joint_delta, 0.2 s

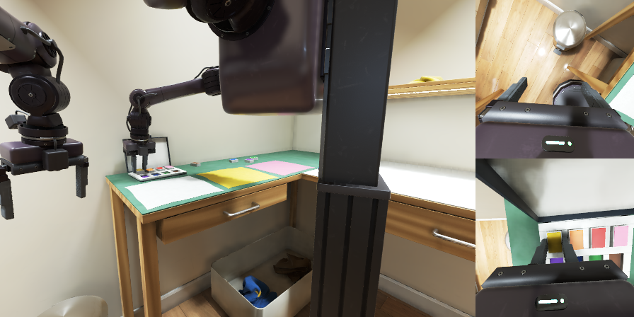R joints 82 11 -100 48 -68 -11 148, 661 -125 833, 24 -9 -97, -36 -93 0, 29. L joints 62 67 -72 116 -80 -20 135, 434 281 872, 18 0 -98, 0 -100 0, 110. Torso joints 724. Base. Camera -93 490 1031, 43 -89 -17, -90 -44 0

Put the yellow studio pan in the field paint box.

R497500499499503499499494 B500500500
